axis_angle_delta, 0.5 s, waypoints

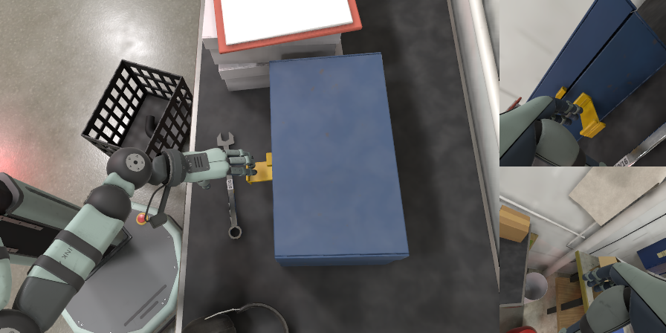R 467 29 553, 0 0 -100, 100 0 0, 81, tips 13 -10 103, 18 89 104, 3 90 105, -11 90 102. L 295 469 75, 10 24 -96, -49 -83 -26, 81, tips 13 11 103, 18 -89 104, 4 -89 105, -11 -90 102. Camera 549 403 788, -32 14 -94, 69 72 -12

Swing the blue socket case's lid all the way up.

right position: 0.0 0.1 -0.1; rotation: -0.48 0.87 -0.15 0.1
left position: 0.1 0.1 0.1; rotation: 0.42 -0.86 0.29 0.4; thumb: 0.0 0.0 0.0; index: -0.1 0.1 0.0; middle: -0.1 -0.1 0.1; ring: 0.0 0.0 0.0
